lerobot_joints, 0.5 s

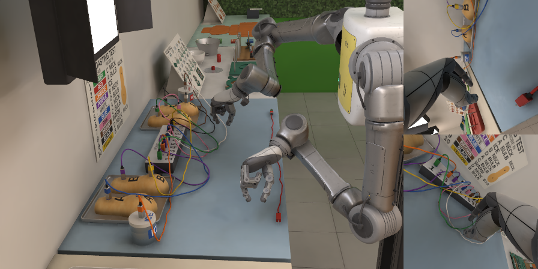R joints 58 61 -92 139 19 -102 104, 508 -256 122, 2 -29 -96, 97 -21 9, 12, tips 15 31 134, 16 71 136, 7 47 80, -11 44 71. L joints -3 10 -52 125 -60 -109 8, 377 216 94, 1 77 -64, -100 1 0, 12, tips 15 -31 134, 16 -71 135, 7 -47 80, -11 -44 71. Torso joints 806. Base. Camera 355 1358 801, 13 -90 -41, -99 -12 -5
{"right_j1.pos": 58.1, "right_j2.pos": 61.4, "right_j3.pos": -92.2, "right_j4.pos": 138.7, "right_j5.pos": 19.2, "right_j6.pos": -101.7, "right_j7.pos": 103.9, "right_grip.pos": 11, "right_thumb_x.pos": 15.3, "right_thumb_y.pos": 30.8, "right_thumb_z.pos": 134.4, "right_index_x.pos": 16.2, "right_index_y.pos": 70.7, "right_index_z.pos": 135.5, "right_middle_x.pos": 7.1, "right_middle_y.pos": 46.6, "right_middle_z.pos": 79.8, "right_ring_x.pos": -10.6, "right_ring_y.pos": 43.6, "right_ring_z.pos": 71.0, "left_j1.pos": -3.3, "left_j2.pos": 10.1, "left_j3.pos": -51.5, "left_j4.pos": 125.0, "left_j5.pos": -60.2, "left_j6.pos": -108.8, "left_j7.pos": 8.1, "left_grip.pos": 12, "left_thumb_x.pos": 15.3, "left_thumb_y.pos": -30.7, "left_thumb_z.pos": 134.5, "left_index_x.pos": 16.2, "left_index_y.pos": -70.8, "left_index_z.pos": 135.4, "left_middle_x.pos": 7.0, "left_middle_y.pos": -47.4, "left_middle_z.pos": 80.0, "left_ring_x.pos": -10.7, "left_ring_y.pos": -43.6, "left_ring_z.pos": 71.3, "t1.pos": 805.7, "forward.pos": 0.0, "left.pos": 0.0, "turn_left.pos": 0.0}

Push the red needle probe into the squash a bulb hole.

{"right_j1.pos": 53.7, "right_j2.pos": 73.9, "right_j3.pos": -100.8, "right_j4.pos": 136.8, "right_j5.pos": 7.8, "right_j6.pos": -94.1, "right_j7.pos": 95.0, "right_grip.pos": 11, "right_thumb_x.pos": 15.4, "right_thumb_y.pos": 30.8, "right_thumb_z.pos": 134.4, "right_index_x.pos": 15.9, "right_index_y.pos": 70.2, "right_index_z.pos": 135.4, "right_middle_x.pos": 7.0, "right_middle_y.pos": 46.8, "right_middle_z.pos": 79.3, "right_ring_x.pos": -10.6, "right_ring_y.pos": 43.8, "right_ring_z.pos": 70.6, "left_j1.pos": -7.2, "left_j2.pos": 8.1, "left_j3.pos": -53.4, "left_j4.pos": 123.1, "left_j5.pos": -65.1, "left_j6.pos": -106.7, "left_j7.pos": 8.8, "left_grip.pos": 12, "left_thumb_x.pos": 14.8, "left_thumb_y.pos": -30.0, "left_thumb_z.pos": 134.4, "left_index_x.pos": 16.0, "left_index_y.pos": -70.5, "left_index_z.pos": 135.4, "left_middle_x.pos": 6.9, "left_middle_y.pos": -48.0, "left_middle_z.pos": 79.6, "left_ring_x.pos": -10.7, "left_ring_y.pos": -43.4, "left_ring_z.pos": 71.1, "t1.pos": 806.2, "forward.pos": 0.0, "left.pos": -0.1, "turn_left.pos": 0.0}
